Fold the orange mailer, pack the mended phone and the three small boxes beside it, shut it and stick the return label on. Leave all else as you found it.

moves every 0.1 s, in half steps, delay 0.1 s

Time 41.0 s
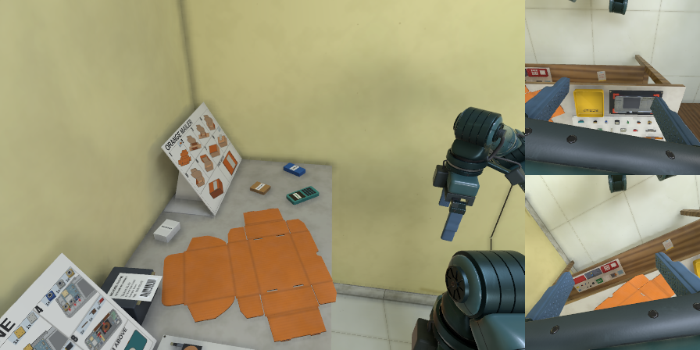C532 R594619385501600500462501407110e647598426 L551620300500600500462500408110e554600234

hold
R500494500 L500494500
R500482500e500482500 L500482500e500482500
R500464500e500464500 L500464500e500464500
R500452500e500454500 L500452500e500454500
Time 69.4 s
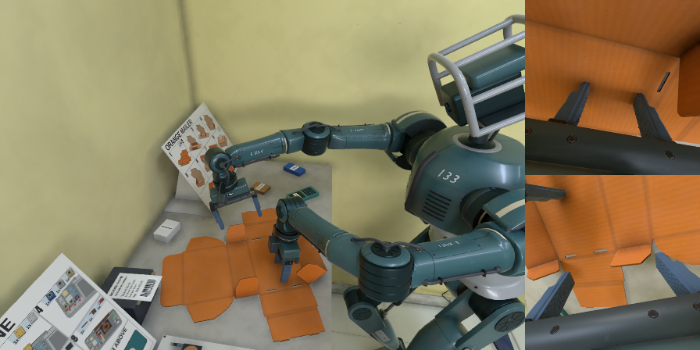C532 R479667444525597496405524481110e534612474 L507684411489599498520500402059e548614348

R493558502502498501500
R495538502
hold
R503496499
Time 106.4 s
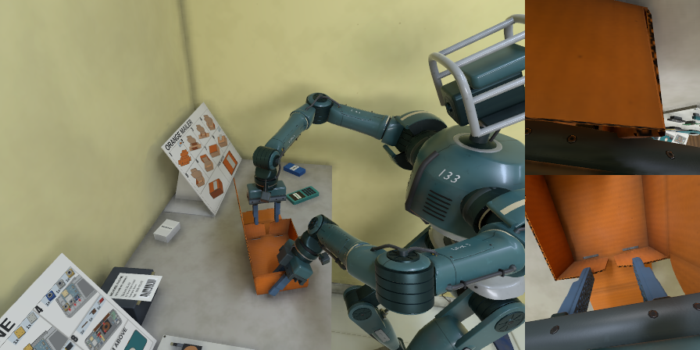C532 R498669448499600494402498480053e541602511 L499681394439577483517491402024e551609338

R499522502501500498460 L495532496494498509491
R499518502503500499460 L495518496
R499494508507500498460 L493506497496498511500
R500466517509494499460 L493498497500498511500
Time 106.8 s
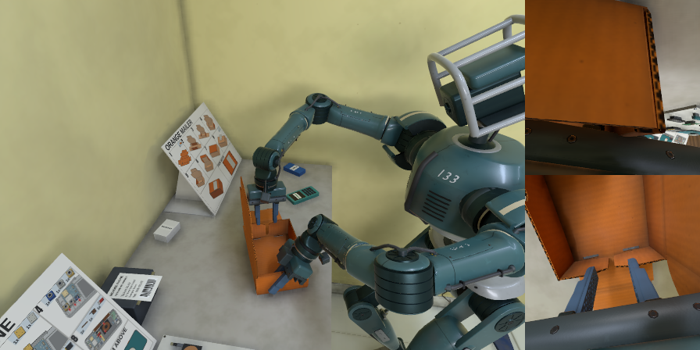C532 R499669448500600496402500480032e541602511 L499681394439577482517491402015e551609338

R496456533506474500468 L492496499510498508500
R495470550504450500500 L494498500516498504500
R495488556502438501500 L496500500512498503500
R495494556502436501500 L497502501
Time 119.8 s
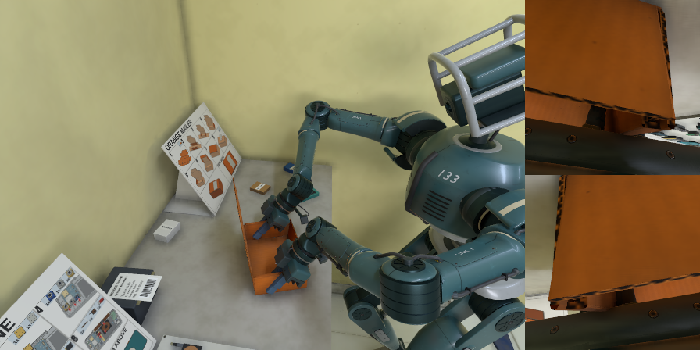C532 R489682446437577491516501401010e543611518 L497681394439579490518501402015e552610335

L499524497496500505500
L500528496495500507500
L498530499494502509500
hold
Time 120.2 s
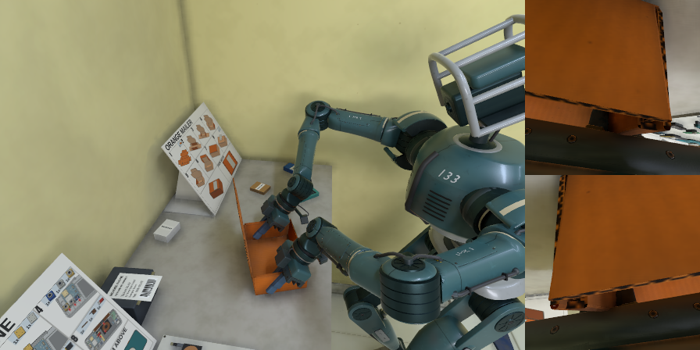C532 R489682446437577491516501401010e543611517 L497681394438578488519499402010e552610335

L500532500495502507497
hold
hold
R499534502500500504525 L500532500498500506525
hold
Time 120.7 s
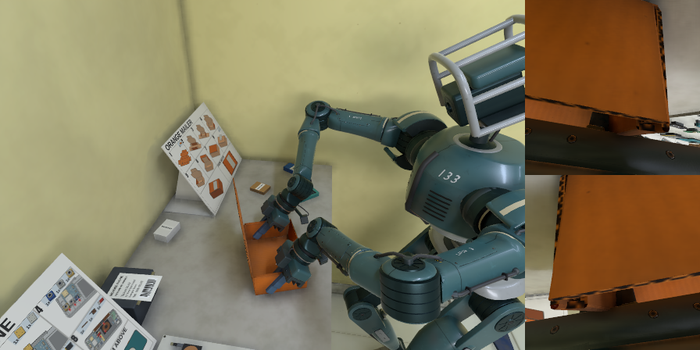C532 R489682446437577491516501401010e543611517 L497681394438578488518499402009e552610335

hold
L500532500495500507500
hold
L500532500
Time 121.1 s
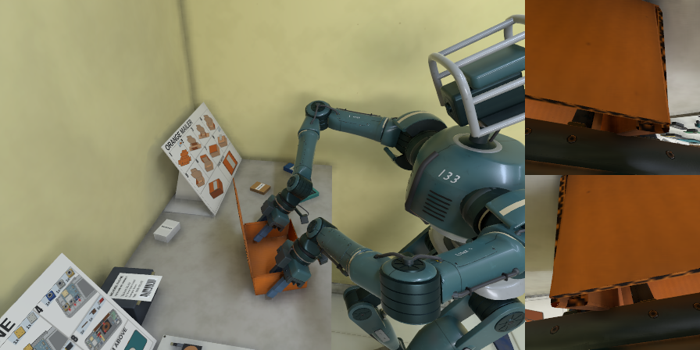C532 R489682446438578490516500401035e543611518 L497681394438578489518500402034e552610335

R499530502502500505500 L500528500496500505500
R507512503503500499500 L507508503499502497500
R516488504501500492500 L516484504500502489500
R521458506501500486500 L524450505503502482500
R528430507504502480500 L533424504505500472500
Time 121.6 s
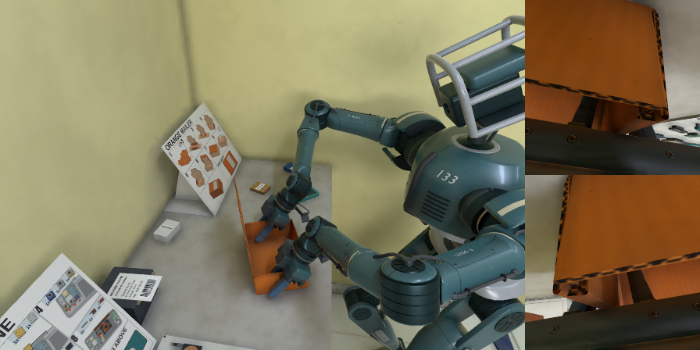C532 R491680446444582491516500401035e544608519 L500679395445583490517499401034e554607333

R542420512505506465500 L542420497509490461500
R551424522506514457500 L544422487514480454500
R544450530503534471500 L536440475515464461500
R534480535500552489500e507474498 L522462466515448472500
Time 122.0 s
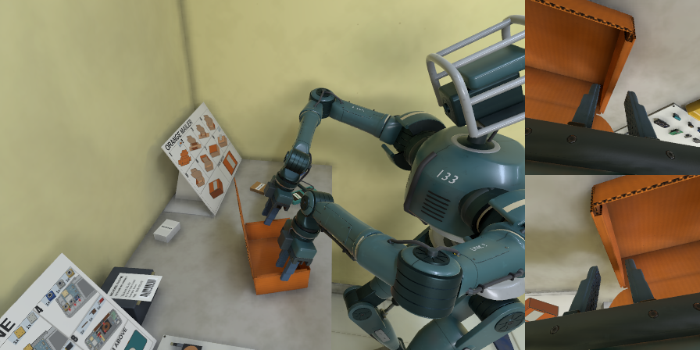C532 R500664450465594497509501400035e547598520 L508662393471595494526502403034e557599330

R525498540500562500500 L515474461514440475500
R522500541501564503500 L514474458515440478500
R522502541501566503500 L514472458517440479500
R523502539501564503500 L514474458518440481500
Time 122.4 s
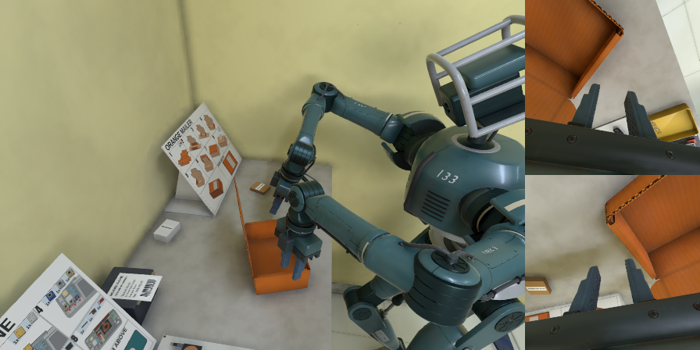C532 R505663457467594511470501405035e548595521 L512656386488599496560504420034e559598326

R521502539503564503500 L514474458519440484500
R521502539503564503500 L514474458521440485500e537496456
R523502539501564503500 L512474458524440488500
R522502541501564503500e504492501 L512474459524440492500
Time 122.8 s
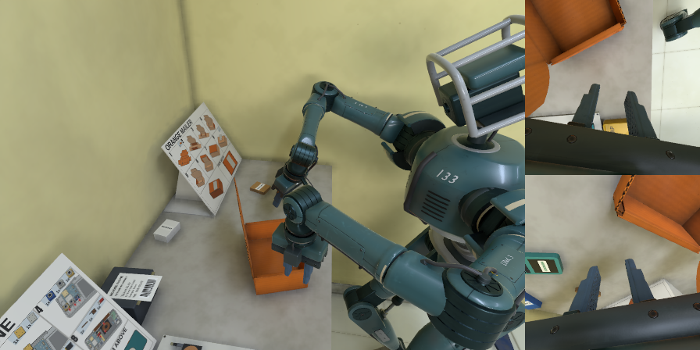C532 R511663467475593528425501433035e548595521 L515650376501599511592504461034e568598315

R522502541503564503500e504492501 L514474460526440493500
R523500539504564501500 L515474461526442495500
R523502539503564499500 L511480466519452495500
R522502541503564499500 L508484475515464495500
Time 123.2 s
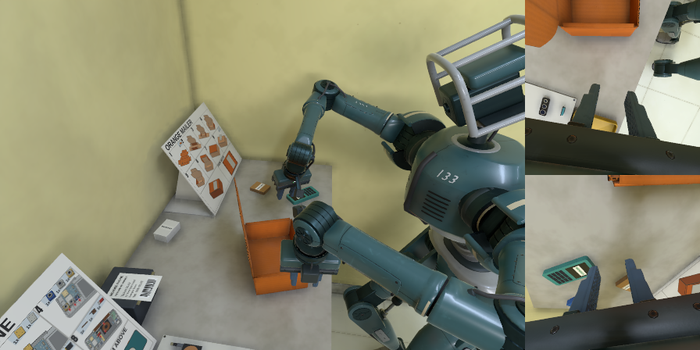C532 R516663476490592539403500476035e549595522 L518644367496596529600503504034e579600305

R522502541503564499500 L504492489510480497500
R522502541504564500500
R522502541505564498500
R522502541503564497500
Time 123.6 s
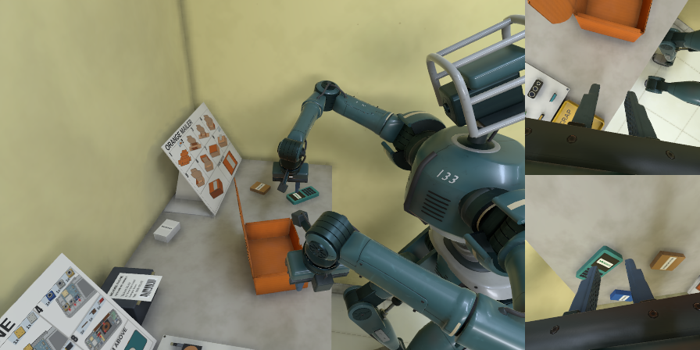C532 R520663484510591541403500522035e551596526 L519642365493594534599501517034e582601303

R522502541503564497500e519504527
R522502541503564499500e523502528
R523500539503562499500
R521500539503562497500
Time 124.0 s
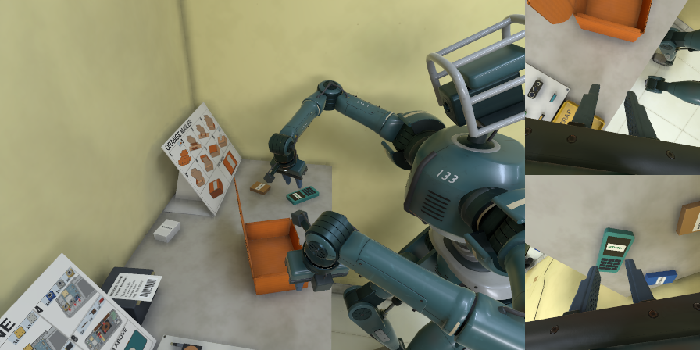C532 R524663492527590535420501560035e555597531 L519642365494594534599501516034e582601303

R517500533503550497500
R514502525503538499500
R507500514502522501500
hold
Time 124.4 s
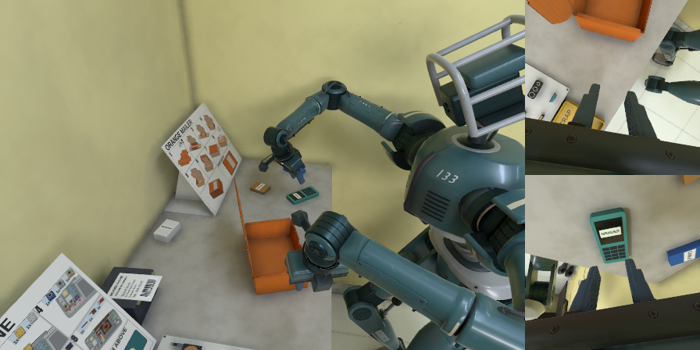C532 R529664499540589523450500587035e560600537 L519642365494594534599501516034e582601303

R500500500
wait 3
R500500500
R501500503 L502498501
hold
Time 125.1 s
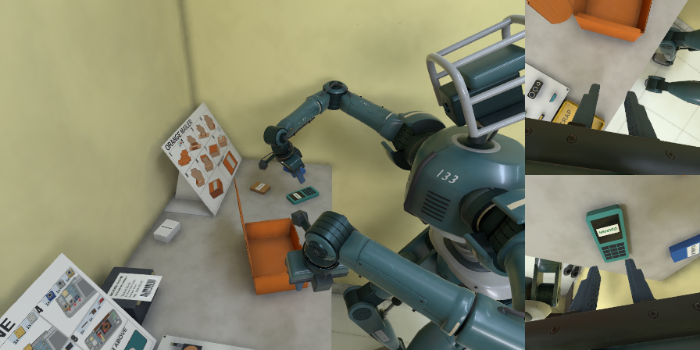C532 R529663499540589523451499587035e560600537 L519643365494594534599501516034e582601303

hold
hold
R501512503500500500540
R504524506500500500540
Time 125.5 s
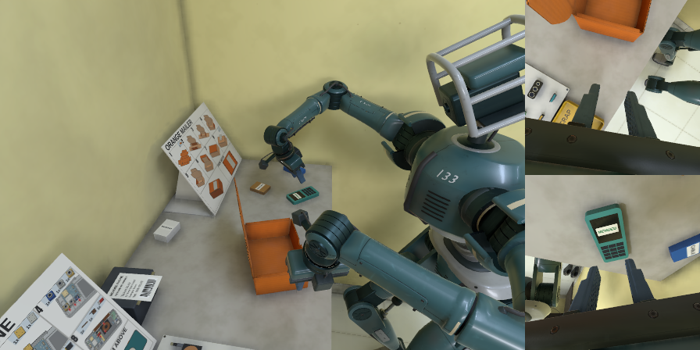C532 R529664500540589523451499587035e561600538 L519642365494594534599501516034e582601303

R505530509500500500540
R503530508500500500538
R503530508
R503534508
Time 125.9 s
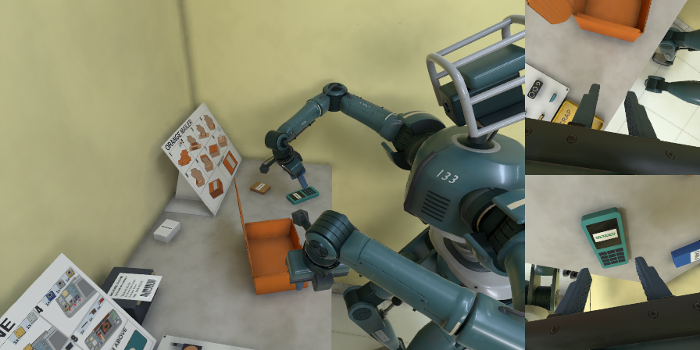C532 R530670501540589523451499587069e561603538 L519642365494594534599501516034e582601303

R509544510
R513554511
R512550509e499514502
R509540506500500500500e498506499
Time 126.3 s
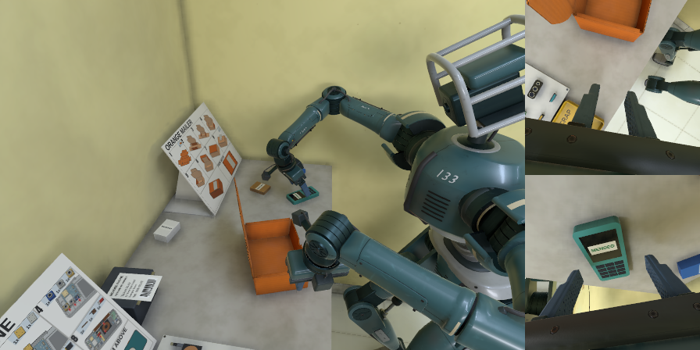C532 R531678503540589523451500587084e561606539 L519642365494594534599501516034e582601303

R504522501
hold
hold
hold
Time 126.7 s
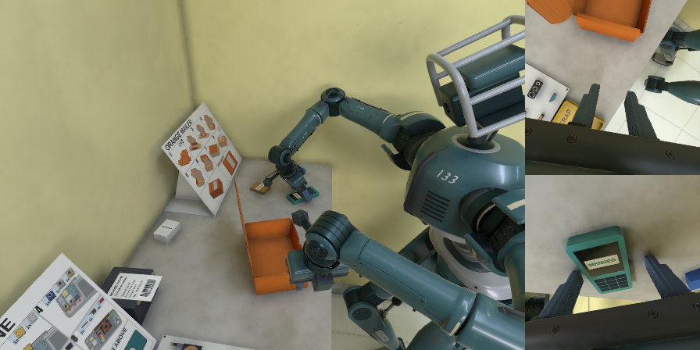C532 R532684504540589523451500587084e561607539 L519642365494594534599501516034e582601303

R500500500500500500465
hold
hold
hold
hold
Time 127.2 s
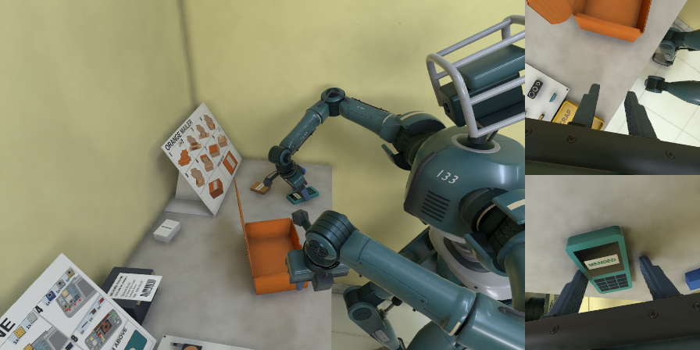C532 R532684504540589523451500587065e561607539 L519642365494594534599501516034e582601303

hold
hold
hold
R500500500500500500490
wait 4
R500470500
R498440499
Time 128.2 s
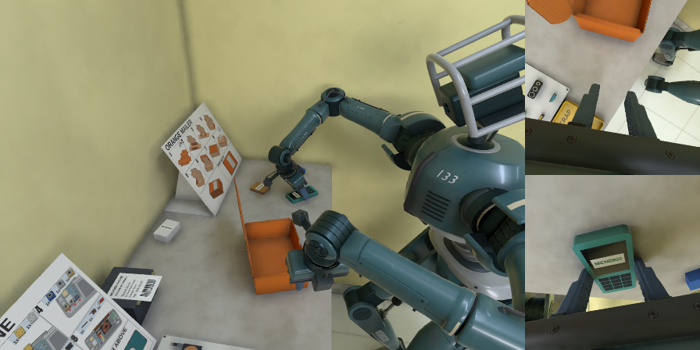C532 R532683504540589523451500587055e561606539 L519642365494594534599501516034e582601303

R498412495500496500500
R496402488501486498500
R486418471501466498500
R478452453501448498500
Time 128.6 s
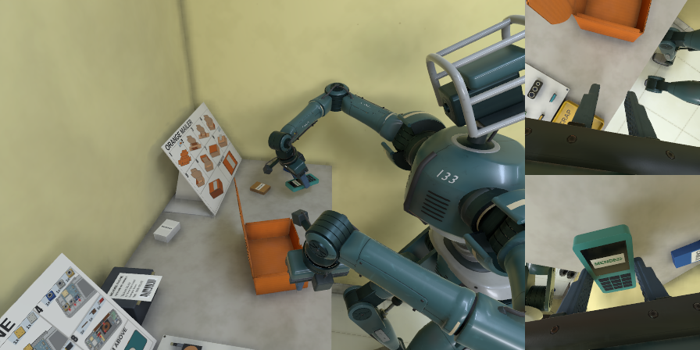C532 R532667503539589525447500585055e563601540 L519642365494594534599501516034e582601303

R474482445500438500500e457474451
R475496443500436500500
R474502445500436500500
R474502445500436500500
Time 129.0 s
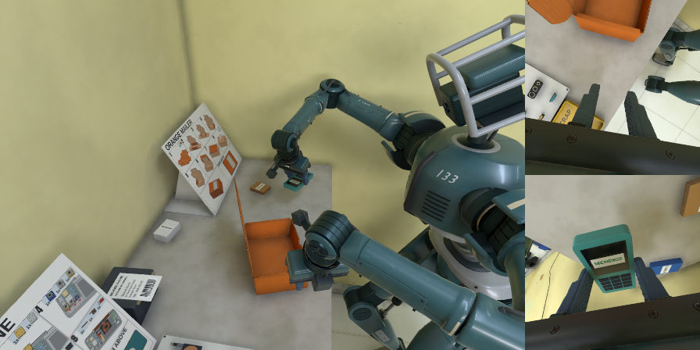C532 R526661490523588541414500550055e553596528 L519642365494594534599501516034e582601303

R474502445500436500500
R473500442499436502500
R475502443500436500500e479490461
R474502445500436500500e482488463
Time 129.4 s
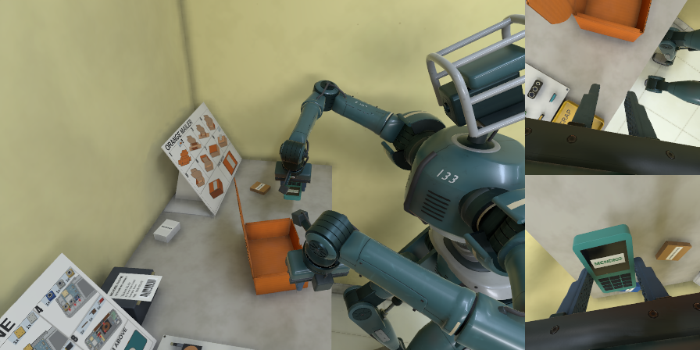C532 R521661478502588547400500505055e547594519 L519642365494594534599501516034e582601303

R474500445500438500500
R474500445500436500500
R474502445500436500500
R474502445499436502500
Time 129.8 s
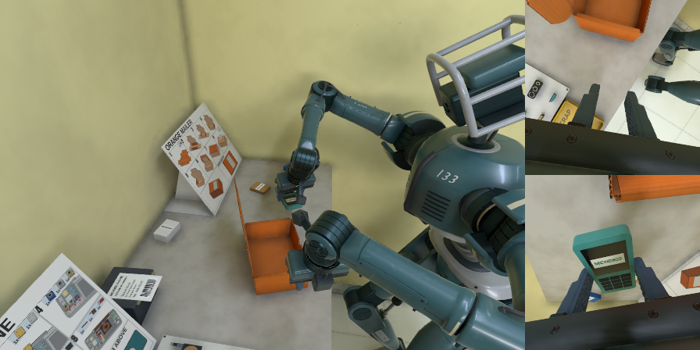C532 R516662468483588544407500464055e545593514 L519642365494594534599501516034e582601303

R474500445499436502500
R474500445500436500500
R474500445500438500500
R473502444500436500500e498496493
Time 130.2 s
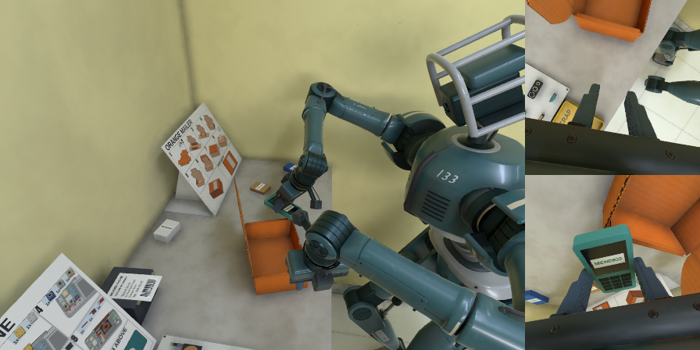C532 R510662455463588529438500421055e543593510 L519642365494594534599501516034e582601303

R474500445500436500500
R474500445500436500500
R474500445500436500500
R476500447499438502500
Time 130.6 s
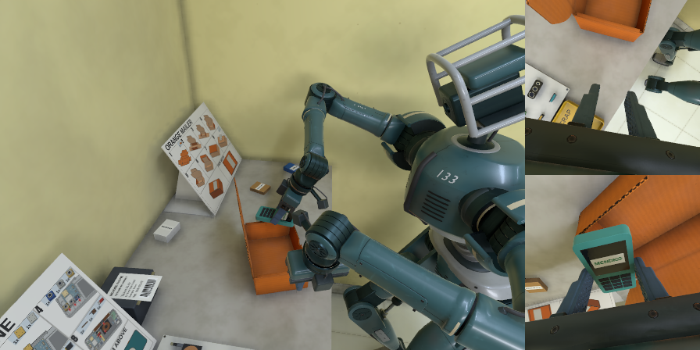C532 R505662444455588512475500403055e543593509 L519642365494594534599501516034e582601303

R478500457499448502500
R485500468500462500500
R492500482500480500500
hold
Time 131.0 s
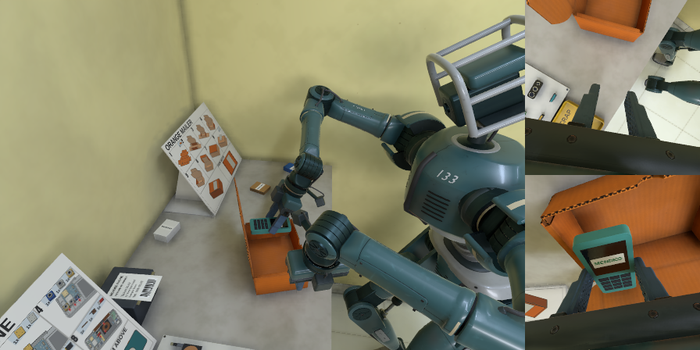C532 R501663435453588494513500401055e542595509 L519642365494594534599501516034e582601303

hold
R500500500500500500500
hold
R502502501
R504520500
R506540500
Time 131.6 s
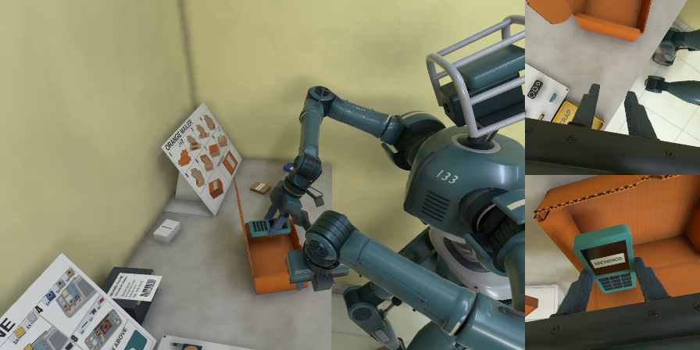C532 R501663434453588492516500401055e542596509 L519642365494594534599501516034e582601303

R506556500
R504562500
R502564501
R500556500e492524493
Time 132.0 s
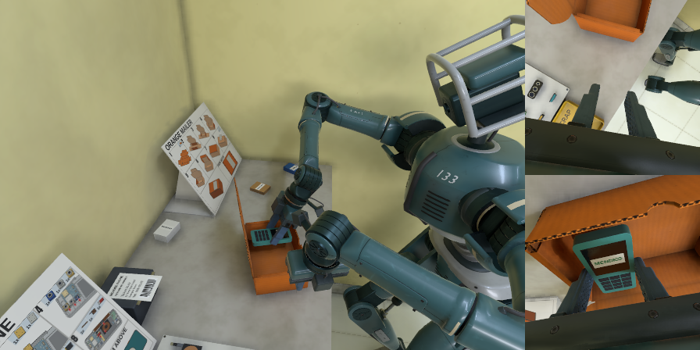C532 R502674434453588493516500401055e540601508 L519642365494594534599501516034e582601303

R500542500
R501524498
R502512501
hold
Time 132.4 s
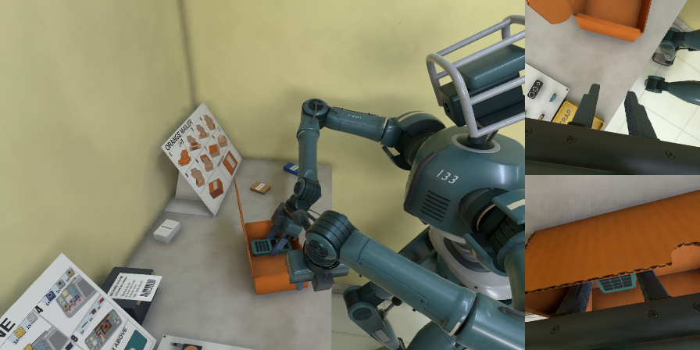C532 R502683434453588492516500401055e539605507 L519642365494594534599501516034e582601303

hold
R499504502500500500514
R499502502500500500510
hold
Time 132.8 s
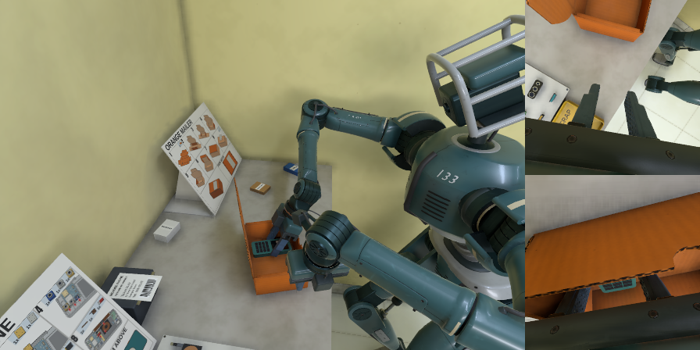C532 R502683434454588492516500401062e539606507 L519642365494594534599501516034e582601303

hold
R500496500
R500482500
R500460500
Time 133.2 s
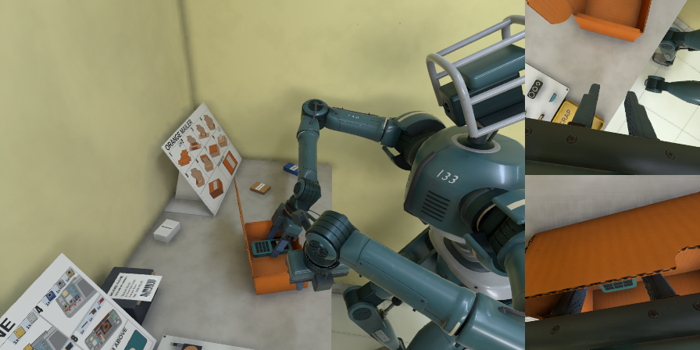C532 R502683434454588492516500401065e539606507 L519642365494594534599501516034e582601303

R500430500
R499408502501502498500
R500406517499516491500
R499420534496532483500
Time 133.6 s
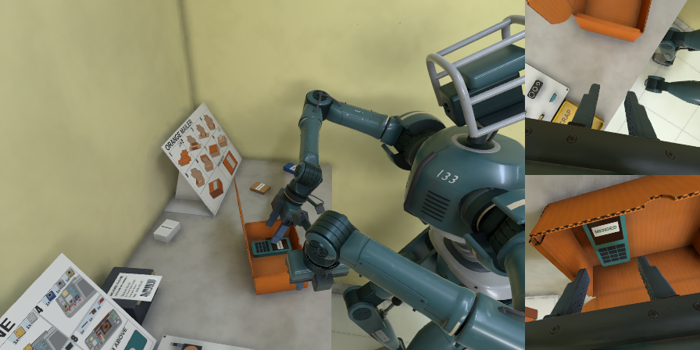C532 R501665436455589494511499401065e542596510 L519642365494594534599501516034e582601303

R501446548493546474500
R501466558493554469500e514484519
R502478561493556469500e512490518
R499478562493558469500e512494520
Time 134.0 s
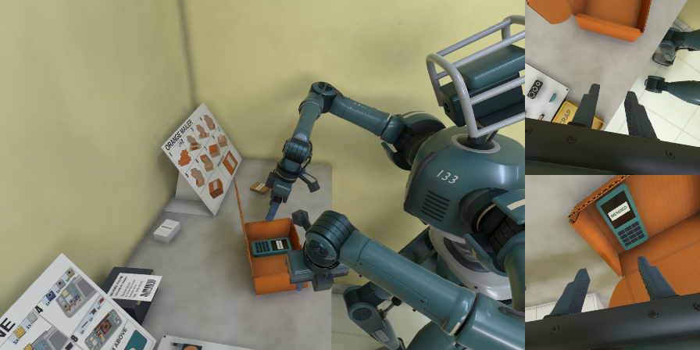C532 R502656445471596502479496402065e545593513 L519642365494594534599501516034e582601303

R500480560490558470500
R502478561485558473500
R501478563482556476500
R500478565479558477500
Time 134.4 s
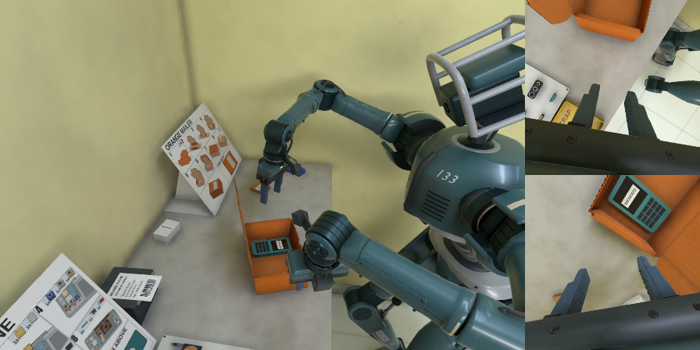C532 R502651458493600500439496421065e548593519 L519642365494594534599501516034e582601303

R502478561478556480500
R502478561475556482500
R502478561472556483500
R500480560474556483500
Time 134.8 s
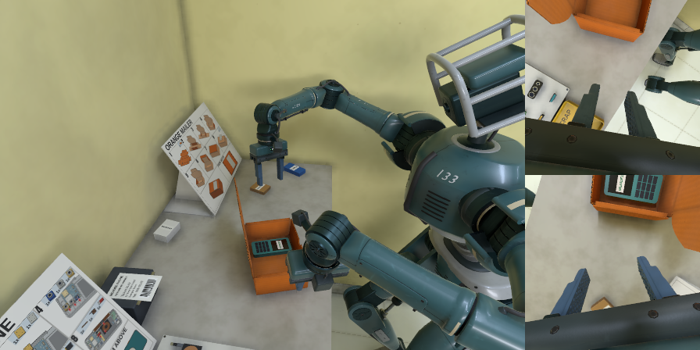C532 R502646471505598483412496453065e554596530 L519642365494594534599501516034e582601303

R500482549477548487500e537506538
R501486537485534490500e528502526
R501492520491518494500
hold
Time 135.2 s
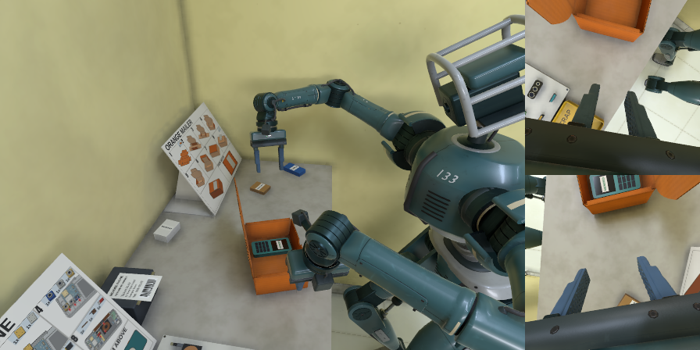C532 R502643481506594467401500483065e562598538 L519642365494594534599501516034e582601303

hold
hold
R500500500
R502500505 L499500504 B501500502
R505500509500502500500 L499500508500502500500 B501500504
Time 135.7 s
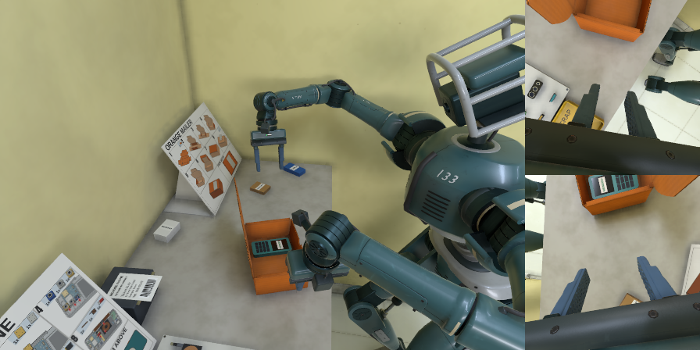C532 R502643481505594466401500484065e563599539 L519642365494594534599501516034e582601303

R508500512 L498500510 B501501506
R510500517500504500500 L499500514500504500500 B502501508
R513498520 L497500518500504500500 B503501510
R515500523500504500500 L496502522500506500500 B503501512
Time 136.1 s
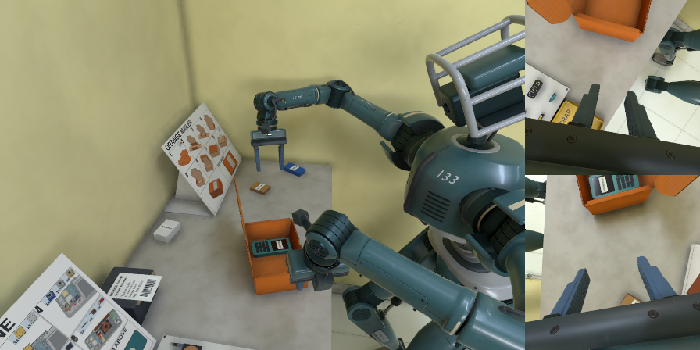C532 R502643481505594466401500484065e563600540 L520642365494594534599501516034e582601302

R518500526500506500500 L495500524500506500500 B504501513
R521500530500506500500 L496498526500506500500 B504501515
R521500534500506500500 L495500530500506500500 B504502517
R524500537500508500500 L496502533500506500500 B505502519
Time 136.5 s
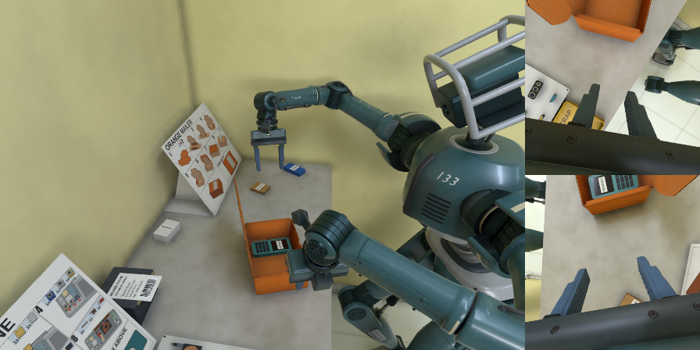C532 R502643481505594466401500484065e562601541 L519642365494594534599501516034e582600303

R528498539500508500500 L496500533500508500500 B505502520
R527500541501508498500 L494500536500508500500 B506502521
R528502543501508498500 L493500540500508500500e477490519 B506502521
R530500544500508500500 L493500540500510500500 B506502522
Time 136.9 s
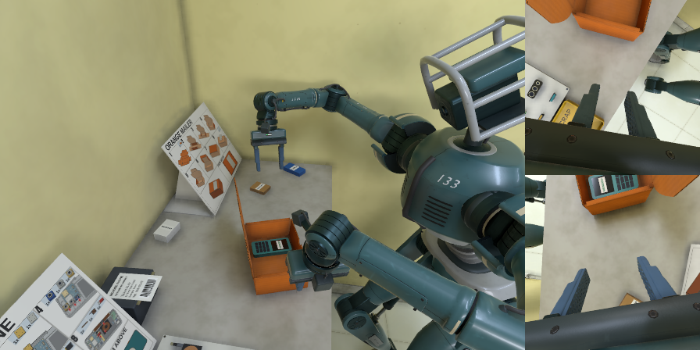C532 R502642481505594466401500484065e560604541 L519642365494594533599501516034e582600302

R531500547500510500500 L495500541500510500500 B506502524
R533500547500510500500 L495500541500510500500 B506502524
R533500547501510498500 L492500542502510501500 B506502524
R533500547500510500500 L494500543502510501500 B506503524
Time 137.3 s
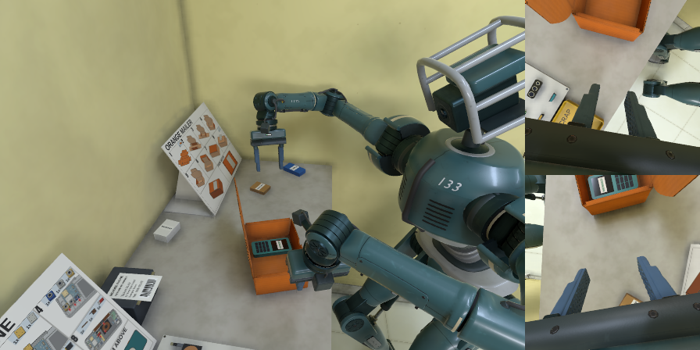C532 R502643481505594466401500484065e559609542 L519642365494594533599501516034e582598302

R533500547500510500500 L494500543500508500500 B507503525
R533500547500508500500 L494500543500508500500 B507502524
R529500546501508498500 L492500542500510500500 B506502524
R531500547501510498500 L494500543500510500500 B506502524
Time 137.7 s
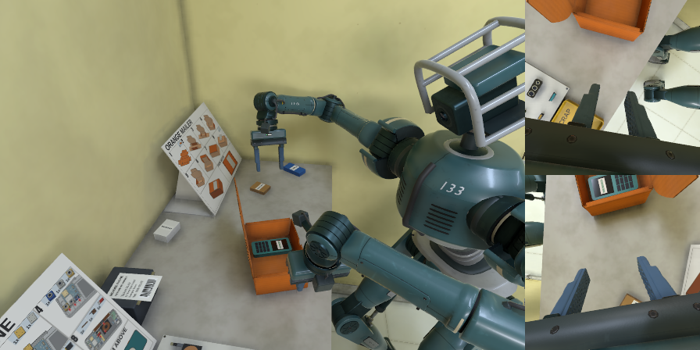C532 R502642481505594466401499484065e558615540 L519642365494594534599501517034e583598302

R530500544502510501500 L495500539500508500500 B506502523
R529500541502508501500 L494500536500508500500 B506502521
R529500541501508498500e535530509 L493500538500508500500e481488521 B505502521
R526500538501508498500 L495500535500508500500e482490519 B505502520
